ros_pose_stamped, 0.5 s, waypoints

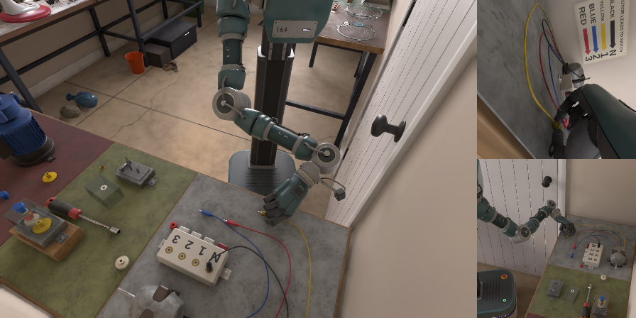R 589 -73 4, -1 -65 -76, 89 -35 29, 0, tips 14 36 106, 19 58 108, 7 44 64, -10 41 58, -22 41 52. Base. Camera 970 -160 655, -67 1 -74, 0 100 2
pose: {position: {x: 0.5887, y: -0.0728, z: 0.0045}, orientation: {x: 0.801, y: 0.489, z: -0.184, w: 0.294}}
gripper: {position: 0.0000}
thumb: {thumb_x: 0.0138, thumb_y: 0.0360, thumb_z: 0.1059}
index: {index_x: 0.0190, index_y: 0.0579, index_z: 0.1081}
middle: {middle_x: 0.0068, middle_y: 0.0438, middle_z: 0.0642}
ring: {ring_x: -0.0098, ring_y: 0.0410, ring_z: 0.0575}
little: {little_x: -0.0215, little_y: 0.0405, little_z: 0.0521}
base: {forward: 0.0000, left: 0.0000, turn_left: 0.000}

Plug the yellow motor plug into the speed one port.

pose: {position: {x: 0.6034, y: -0.0938, z: 0.0512}, orientation: {x: 0.864, y: 0.463, z: -0.037, w: 0.194}}
gripper: {position: 0.0009}
thumb: {thumb_x: 0.0187, thumb_y: 0.0469, thumb_z: 0.0990}
index: {index_x: 0.0204, index_y: 0.0490, index_z: 0.1021}
middle: {middle_x: 0.0068, middle_y: 0.0456, middle_z: 0.0614}
ring: {ring_x: -0.0102, ring_y: 0.0432, ring_z: 0.0547}
little: {little_x: -0.0215, little_y: 0.0416, little_z: 0.0505}
base: {forward: -0.0003, left: 0.0001, turn_left: 0.000}
